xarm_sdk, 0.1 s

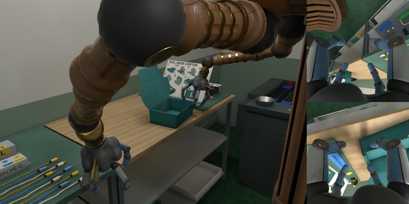R 650 -473 89, 30 6 -95, 81 52 28, 103, tips 0 -61 179, 62 -2 178, 0 61 177, -62 0 179. L 423 467 128, 14 -38 -91, 12 92 -37, 109, tips 0 64 179, 64 0 179, 0 -64 179, -65 0 179. Base. Camera -147 939 642, 59 -73 -33, -78 -63 -1
right.set_servo_cartesian([650.4, -473.1, 89.5, 163.4, 6.0, 120.9])
right.set_gripper_position(449)
right.move_thumb(0.0, -61.4, 179.1)
right.move_index(62.5, -1.6, 178.5)
right.move_middle(0.3, 61.5, 176.9)
right.move_ring(-61.5, 0.3, 179.1)
left.set_servo_cartesian([422.5, 467.5, 128.0, -158.2, 9.9, 176.7])
left.set_gripper_position(474)
left.move_thumb(0.0, 64.3, 179.1)
left.move_index(64.2, -0.1, 178.9)
left.move_middle(0.0, -64.2, 179.0)
left.move_ring(-64.6, 0.2, 178.8)
base.move(0.0, 0.0, 0.0)

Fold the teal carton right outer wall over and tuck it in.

right.set_servo_cartesian([650.5, -473.6, 78.9, 165.9, 5.9, 120.6])
right.set_gripper_position(456)
right.move_thumb(0.0, -61.5, 179.1)
right.move_index(60.4, 2.4, 178.6)
right.move_middle(-0.7, 62.5, 180.4)
right.move_ring(-61.8, 0.3, 179.1)
left.set_servo_cartesian([423.2, 467.3, 128.3, -158.3, 9.9, 176.7])
left.set_gripper_position(476)
left.move_thumb(0.0, 64.6, 179.1)
left.move_index(64.6, -0.1, 179.0)
left.move_middle(0.0, -64.6, 179.0)
left.move_ring(-65.0, 0.2, 178.8)
